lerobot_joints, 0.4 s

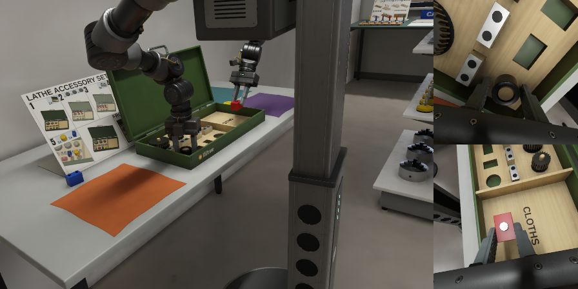R joints 10 77 -58 109 -32 5 23, 282 -378 105, 9 56 -82, 99 -17 0, 30. L joints 61 -7 -117 85 -64 -27 104, 325 -21 35, 0 0 -100, -98 -18 0, 51. Torso joints 944. Base. Camera -265 860 530, 43 -80 -41, -89 -44 -7
{"right_j1.pos": 9.6, "right_j2.pos": 76.7, "right_j3.pos": -58.4, "right_j4.pos": 108.9, "right_j5.pos": -31.9, "right_j6.pos": 4.9, "right_j7.pos": 22.8, "right_grip.pos": 27, "left_j1.pos": 61.0, "left_j2.pos": -7.4, "left_j3.pos": -117.5, "left_j4.pos": 84.8, "left_j5.pos": -64.4, "left_j6.pos": -26.5, "left_j7.pos": 103.8, "left_grip.pos": 46, "t1.pos": 944.4, "forward.pos": 0.0, "left.pos": 0.0, "turn_left.pos": 0.0}

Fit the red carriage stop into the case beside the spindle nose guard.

{"right_j1.pos": 9.5, "right_j2.pos": 76.8, "right_j3.pos": -58.4, "right_j4.pos": 109.0, "right_j5.pos": -31.9, "right_j6.pos": 5.1, "right_j7.pos": 22.9, "right_grip.pos": 21, "left_j1.pos": 61.4, "left_j2.pos": -7.3, "left_j3.pos": -117.2, "left_j4.pos": 85.7, "left_j5.pos": -64.9, "left_j6.pos": -26.6, "left_j7.pos": 104.5, "left_grip.pos": 46, "t1.pos": 944.6, "forward.pos": 0.0, "left.pos": 0.0, "turn_left.pos": 0.0}
